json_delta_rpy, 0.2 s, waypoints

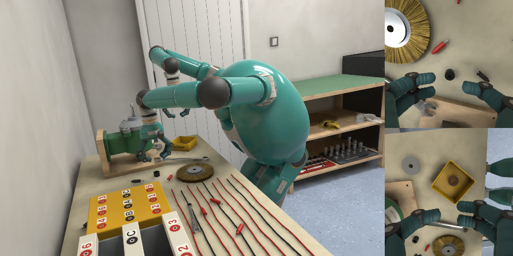R 351 -51 960, -1 -1 -100, -100 3 1, 22, tips 0 -20 130, 12 19 131, -12 19 131. L 505 177 873, 0 0 -100, 97 23 0, 38, tips 0 28 130, 12 -27 131, -12 -27 131. Base. Camera 613 1166 1282, -25 -92 -29, -95 29 -12

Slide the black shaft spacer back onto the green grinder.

{"right": {"position": {"x": 0.0, "y": 0.0, "z": 0.1}, "index": {"index_x": 0.0, "index_y": 0.4, "index_z": 0.1}, "middle": {"middle_x": 0.0, "middle_y": 0.4, "middle_z": 0.0}}, "left": {"position": {"x": 6.9, "y": -13.7, "z": -31.0}, "rotation": {"roll": -0.5, "pitch": 0.1, "yaw": 15.5}, "thumb": {"thumb_x": 0.0, "thumb_y": -0.1, "thumb_z": 0.0}, "index": {"index_x": 0.0, "index_y": -0.1, "index_z": -0.1}, "middle": {"middle_x": 0.0, "middle_y": -0.1, "middle_z": -0.1}}}
